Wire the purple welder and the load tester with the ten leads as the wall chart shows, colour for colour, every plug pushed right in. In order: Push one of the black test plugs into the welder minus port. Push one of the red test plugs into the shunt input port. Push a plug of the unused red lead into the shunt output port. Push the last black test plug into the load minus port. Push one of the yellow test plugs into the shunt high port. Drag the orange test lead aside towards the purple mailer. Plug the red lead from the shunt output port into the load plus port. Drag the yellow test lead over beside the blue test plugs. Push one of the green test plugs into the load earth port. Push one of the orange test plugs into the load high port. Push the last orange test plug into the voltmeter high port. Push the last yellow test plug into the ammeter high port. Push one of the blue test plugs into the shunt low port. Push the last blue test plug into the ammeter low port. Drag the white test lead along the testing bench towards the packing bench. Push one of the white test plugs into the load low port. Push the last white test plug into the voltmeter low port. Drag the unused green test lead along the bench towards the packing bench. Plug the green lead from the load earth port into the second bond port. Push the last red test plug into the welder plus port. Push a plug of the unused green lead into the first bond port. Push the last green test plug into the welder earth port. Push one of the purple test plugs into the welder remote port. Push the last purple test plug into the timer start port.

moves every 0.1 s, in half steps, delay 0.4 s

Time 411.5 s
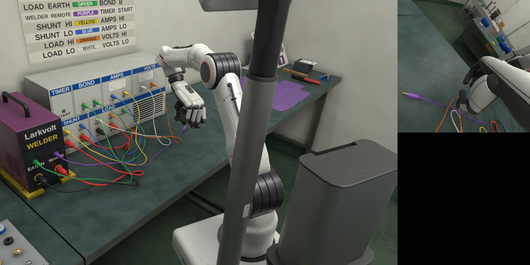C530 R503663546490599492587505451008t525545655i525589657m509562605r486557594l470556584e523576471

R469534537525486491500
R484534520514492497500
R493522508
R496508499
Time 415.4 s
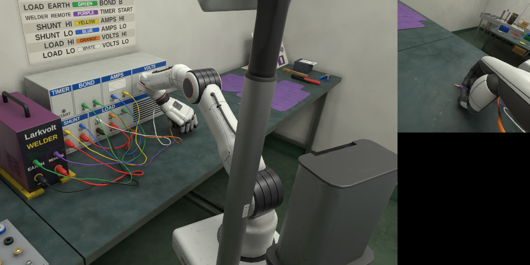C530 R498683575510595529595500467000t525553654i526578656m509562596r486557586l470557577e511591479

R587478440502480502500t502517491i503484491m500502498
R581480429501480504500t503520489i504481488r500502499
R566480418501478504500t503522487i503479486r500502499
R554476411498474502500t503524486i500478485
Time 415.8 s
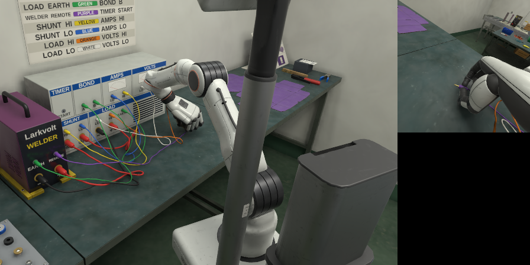C530 R506679572508595531596500473000t525553654i526578656m509562591r486558581l469559573e516581474

R523460405500472502500
R486444407500470502500
R449430413500470502500
R425424426498470502500
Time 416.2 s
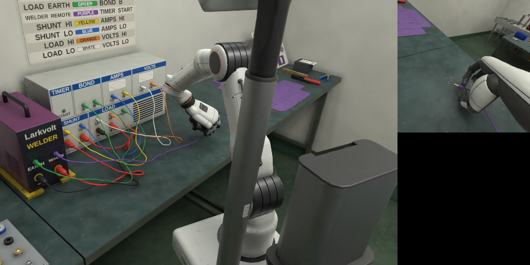C530 R522675558500594533599504490000t524553654i528578656m509564589r486560580l469559572e529563456

R408422434498472500500
R403426437496476501500
R398430436495476503500
R398436436493474504500
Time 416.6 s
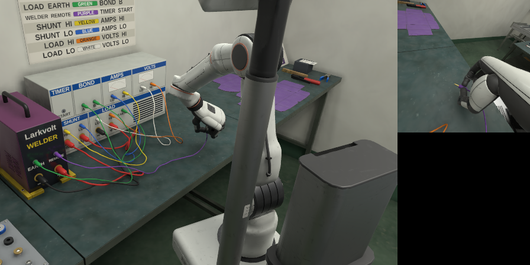C530 R520664538490594534599506513000t524553654i527578656m509564589r486561579l469559572e540552432

R392452437492474502500
R383470439490474500500
R373492450487474499500
R369508463487474499500
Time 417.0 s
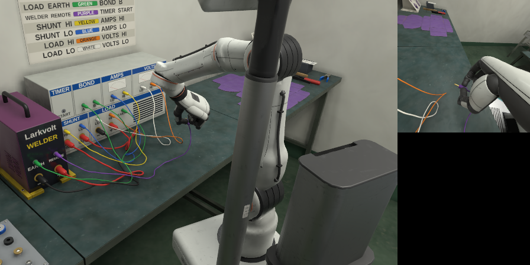C530 R500648524483594530595507532000t524553654i527578656m509564589r486561579l469559572e546550420

R366506467490474502500t505523487
R368490465495476507500
R371474460498476511500
R370464456501476512500
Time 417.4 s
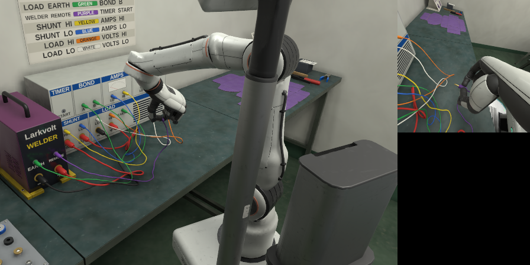C530 R475642511480596521587508548000t524553654i527578656m509564589r486561579l469559572e543550421

R376462457501476514500
R378462455503478516500
R392478462503480514500
R413502474502484510500
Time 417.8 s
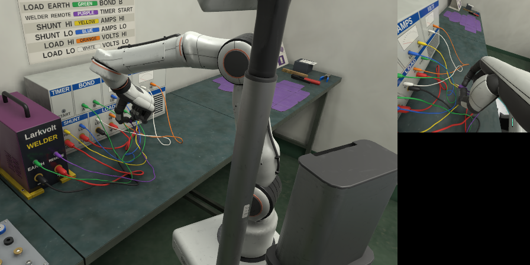C530 R446640503475596514577511563000t524553654i527578656m509564589r486561579l469559572e530553425

R438520489500490508500
R464528502499494506500
R485520505
R495510503
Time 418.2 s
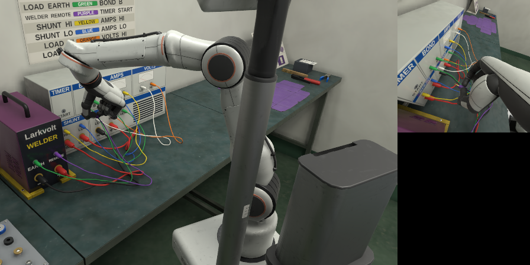C530 R421633494466593511566515574000t524553654i527578656m509564589r486561579l469559572e521556426

hold
R502498500t504519490i503482489m500500499r499501499l500501499
Rt504515492i503486491m500501497r499502497l500501498
Rt503511495i501490494
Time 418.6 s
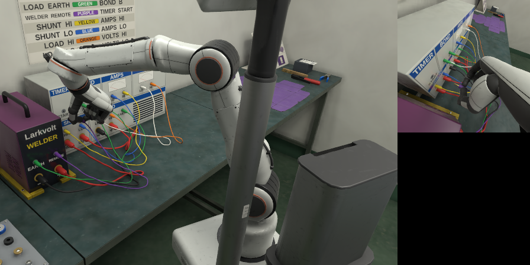C530 R411638493463592509561517577000t524553654i527578656m509564589r486561579l469559572e515558427

Rt502510495m500500499r500501499l501500500
Rm500499501r500500501
hold
hold
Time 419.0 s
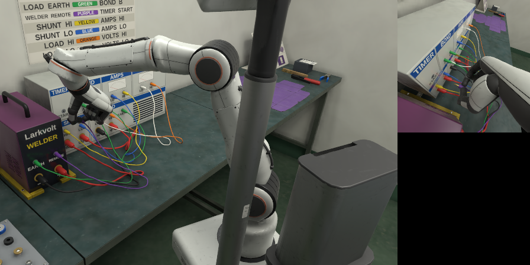C530 R411639493462592509561517577000t525553654i529578657m509564588r485561578l468560571e515558427

hold
Ri502490495m500500501l500499501
hold
hold
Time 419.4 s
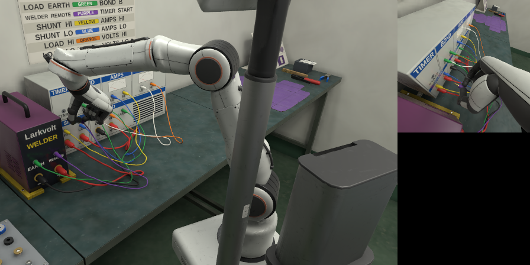C530 R411639493462592509561517577000t525553654i526578656m509564587r486562578l469560571e515558427

R491498508500498498500
R478498519497496497500
R466502530495492495500
R459502536495490495500t503512494i502489494m500500501
R462500531497492497500t503515492i503487492
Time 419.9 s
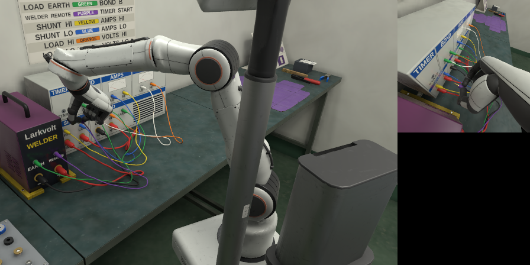C530 R410639493462592509561517577000t525553654i526578656m509564588r486562579l468559572e515558427

R469498525498494498500t503517491i503484491
R479498519t503519489i503482489
R486498511t503519490
R495496505t503516491i499484490m500500499
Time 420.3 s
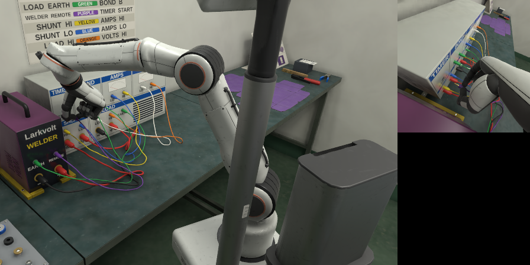C530 R402639499466594504557517580000t525553654i526578656m509564589r486562579l468559572e507563431

Rt503512494i500488493m500501498r500500499l501501499
Rt503510495i499490494m500500499l501501500
Rl501500500
Rr500500501
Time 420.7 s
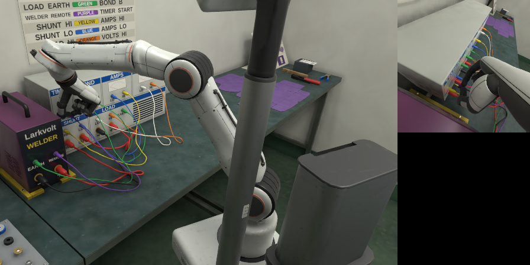C530 R398639503467594502556518581000t525553654i529578657m509564589r486562579l468559572e501567434

hold
hold
R510498492
R521498483
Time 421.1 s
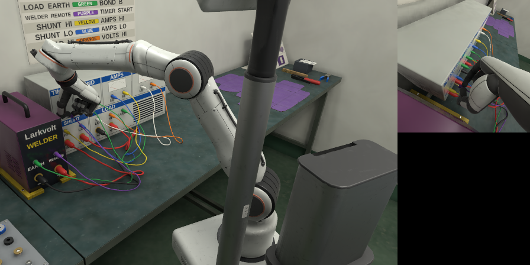C530 R398639503466594502556518581000t526552654i526577656m509564588r486562578l468560571e501567435

R533496474
R542496468t502512494m500500501l501500501
R544498466t503515492i503487493
R540498469t503518491i503485491
R532498477t503520489i503483489
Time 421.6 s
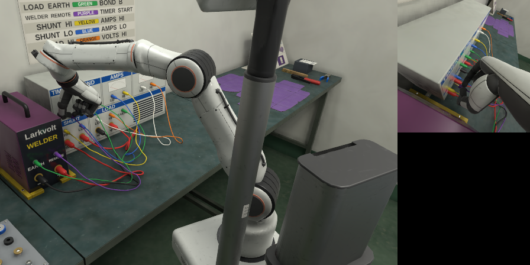C530 R400639501466594503556518581000t526552654i526577656m509564588r486562579l469560572e503566433

R523498483t503522487i503480487
R514498489t503519490i503483490r500500499
R507498494t503515492i501486492m500500499l500500499
Rt502511495i500490495
